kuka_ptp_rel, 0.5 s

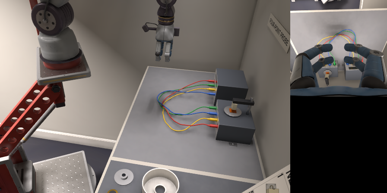R joints 29 21 123 3 36 -89, 569 -210 243, 1 2 -100, 53 85 3, 26, tips 19 -21 130, 18 21 131, -18 21 131, -18 -21 131. Torso joints 566. Base. Camera 172 -1034 675, 30 77 -56, 94 -35 1

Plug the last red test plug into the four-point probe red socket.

PTP_REL {A1 -3.16, A2 -3.90, A3 2.71, A4 -2.22, A5 0.88, A6 4.72}
GRIP(25.8)
